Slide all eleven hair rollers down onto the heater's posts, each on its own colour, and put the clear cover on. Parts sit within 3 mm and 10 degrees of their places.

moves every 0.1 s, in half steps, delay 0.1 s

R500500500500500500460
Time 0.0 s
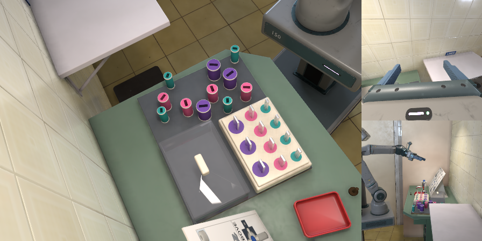C565 R496599380406531485480487597110e601587461

R499510497499498497460
R499524494502496494460
R498550489503494488471
R500578483504492483500
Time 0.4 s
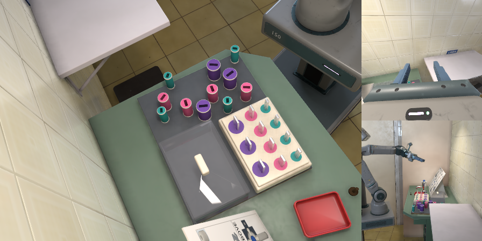C565 R496602379408535483478487597046e601587461

R500600476505488479500
R498610474506486477500
R498612474506488477500
R500612476506488477500
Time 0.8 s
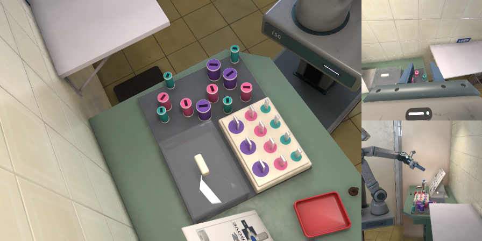C565 R496624374416549477468488594041e597585459

R501612474504488476500
R501612474504486476500
R499612473506486477500
R499612473506488477500
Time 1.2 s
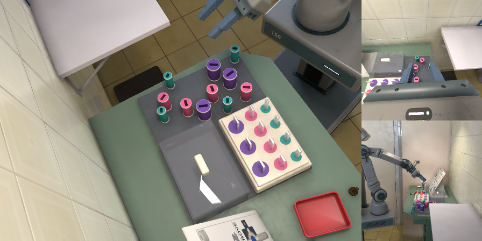C565 R496649369428564472457491590041e590582451

R499610473506488477500
R502608472506486477500
R503598475504488476500
R502584479504488476500
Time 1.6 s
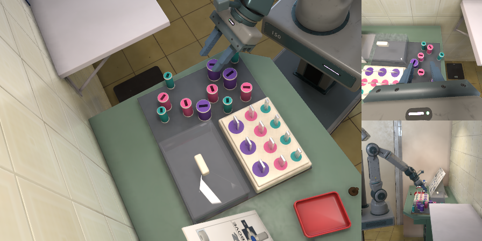C565 R496673362443576469447495585041e580578436

R501560484505490482500
R502538489503492488500
R502518494
R501506498499498497500
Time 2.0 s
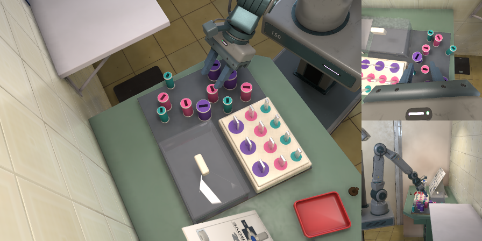C565 R496685359455583468442500581041e572578423

hold
hold
R499500502
R498510503
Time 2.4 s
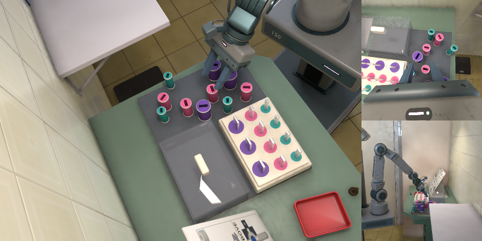C565 R496685359456583467441500581041e572578423

R494520505501500498500
R493534507
R493542507
R495534507502500501500
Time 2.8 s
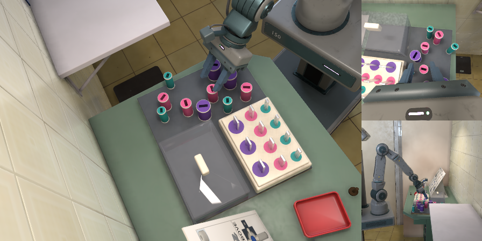C565 R495690360456584468441500581041e570579419

R498522503
R500510500
R500504500
hold
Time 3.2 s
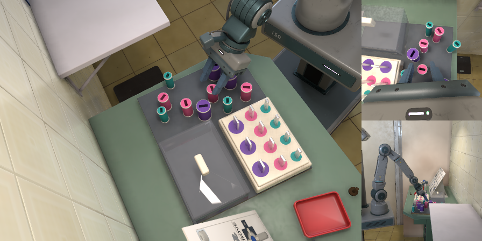C565 R495695361456584469441499581041e567580414

hold
R500510500
R500522500498500499500
R500534500
R499538502
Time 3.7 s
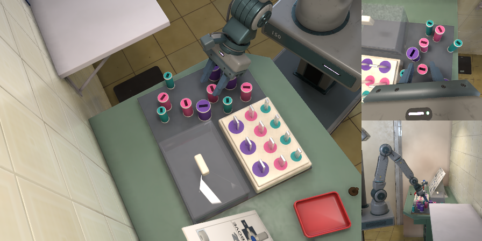C565 R495697361456584468441500581041e565580413

R501532498
R501522498
R502512501
hold
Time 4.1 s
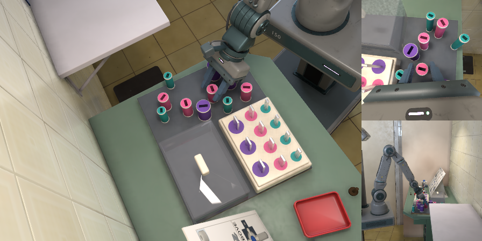C565 R495704361456584468441500581041e560582408

hold
hold
R500500500500500500460
hold
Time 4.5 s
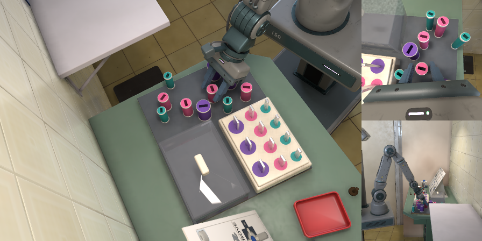C565 R495704361456584468441500581039e560582408

hold
hold
R500494500
R500482500
R501460498
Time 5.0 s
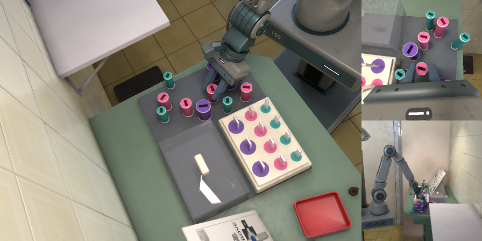C565 R495703361456584468441500581029e560582408

R501438498
R507426493500498500500
R517426482500496500500
R529430469500496500500
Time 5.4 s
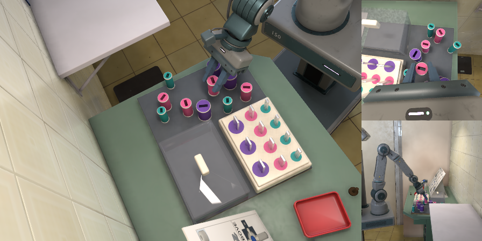C565 R496690360457584467440500580029e569579417

R543438454502494501500
R557450442502494501500e525498520
R564464432500494500500
R569476428498494499500
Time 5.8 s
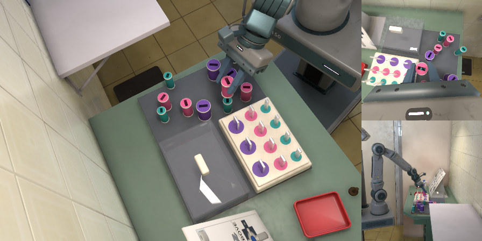C565 R506678349457584467437499578029e575578425

R570486427498492499500
R561502435500494500500
R549516449500494500500
R534522465500494500500
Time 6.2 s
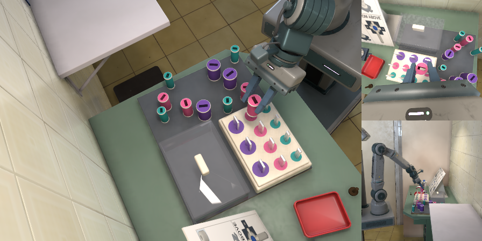C565 R520676334459584465434499575029e576578422

R521518480
R508512491
R504506498498498499500
hold
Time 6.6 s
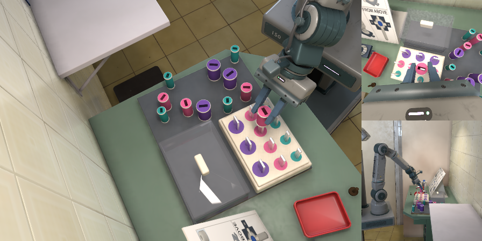C565 R524680331460584463432499573029e574579418

R499500502
hold
hold
R499504502
R499510502
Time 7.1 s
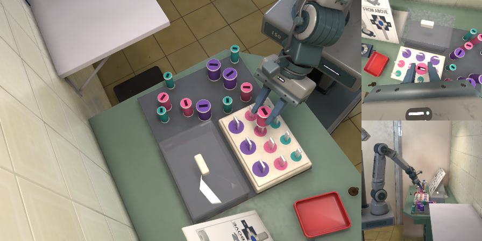C565 R524680331460584463432500573029e574579418

R499514502
R500516500
R500524500
R500534500503500499500
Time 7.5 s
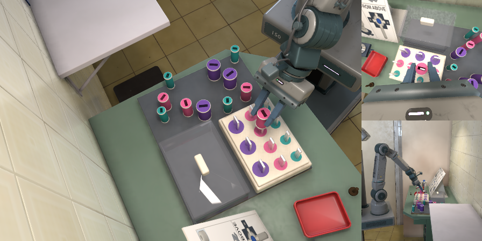C565 R524683331460584463432500573029e574579416

R500540500
R500540500
R502532501
R499522502
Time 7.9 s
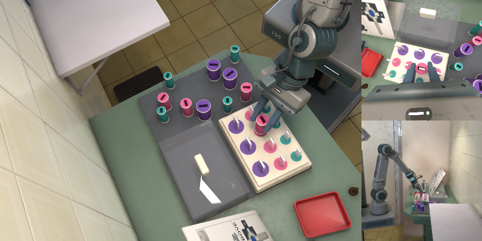C565 R524692331460584464431499573029e571580410

hold
hold
R500502500
hold
R500504500500500500511
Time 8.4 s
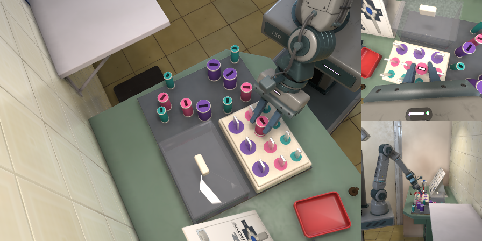C565 R523693331460584463432499573029e570580408

hold
hold
hold
R499496502
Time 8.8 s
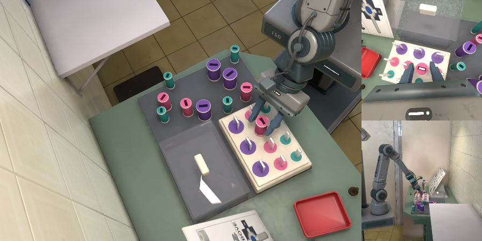C565 R524694331460584463432499573040e570581408

R500486500
R500470500
R497450501500502500500
R493438503
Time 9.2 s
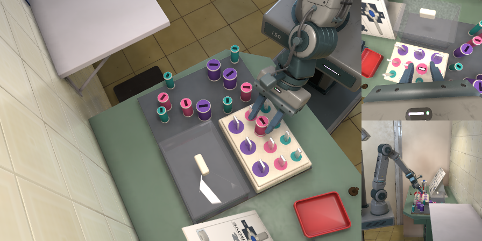C565 R523689331460584463432499573040e571580410

R480440508500506500500
R463452516499512502500
R441474525499516502500
R427492532499518502500
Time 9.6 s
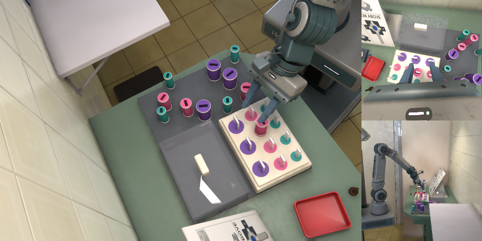C565 R518678333457584466437499577040e574579418

R415510539500520500500
R411522538499520502500
R411528538499518502500
R412534539499518502500
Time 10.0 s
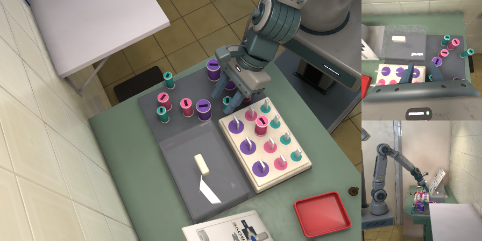C565 R497681342452583472450500586040e568580414

R415538539499518502500
R423540535499520502500
R436540529501520503500
R454536522501518503500
